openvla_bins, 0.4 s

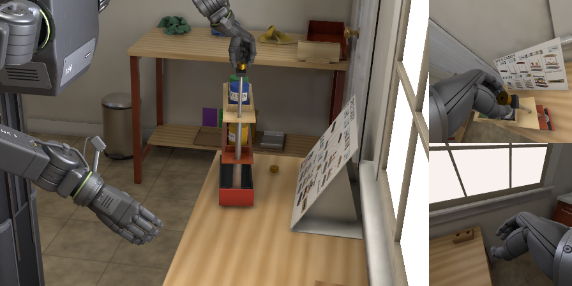R -117 144 1130, 52 48 71, 65 32 -69, 24, tips 13 21 104, 18 58 106, 3 58 105, -11 58 103, -23 60 91. L 72 -211 1649, -1 92 40, -87 18 -45, 26, tips 12 -19 105, 18 -58 105, 3 -57 105, -10 -57 102, -23 -59 92. Base. Camera 889, 2 -92 -40

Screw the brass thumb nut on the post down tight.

128 128 128 128 128 128 76 128 128 128 128 128 128 128 128 128 128 128 128 128 128 128 128 128 128 128 135 131 25 129 113 124 127 137 126 129 133 127 128 130 128 128 129 128 128 128 128
